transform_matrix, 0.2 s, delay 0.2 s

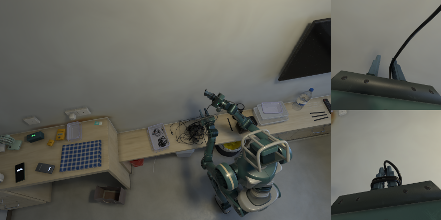R 568 98 711, 83 52 19, -9 -21 97, 9. L 569 102 469, 99 -13 -4, -13 -99 0, 30. Base. Camera -151 631 1998, 48 -15 -86, -40 -91 -7
right matrix: -0.546 -0.091 0.833 0.568 0.828 -0.212 0.520 0.098 0.129 0.973 0.191 0.711; gripper: 0.009
left matrix: 0.038 -0.130 0.991 0.569 -0.004 -0.992 -0.130 0.102 0.999 0.001 -0.038 0.469; gripper: 0.030
base: 0.000 0.000 0.000

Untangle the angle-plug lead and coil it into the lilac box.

right matrix: -0.546 -0.091 0.833 0.580 0.828 -0.212 0.519 0.105 0.129 0.973 0.191 0.721; gripper: 0.000
left matrix: 0.140 -0.128 0.982 0.573 -0.021 -0.992 -0.127 0.103 0.990 -0.003 -0.141 0.392
